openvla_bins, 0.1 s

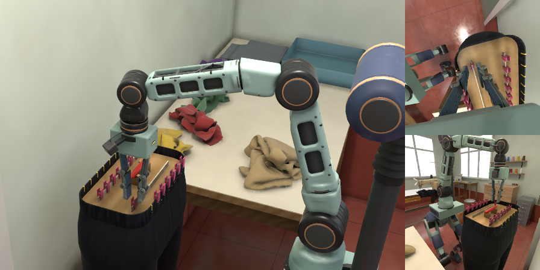R -167 139 1402, -6 86 51, -94 -22 26, 24. Base. Camera 1868, 6 -86 -51

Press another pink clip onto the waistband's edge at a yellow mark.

128 130 129 128 128 128 45 128 128 128
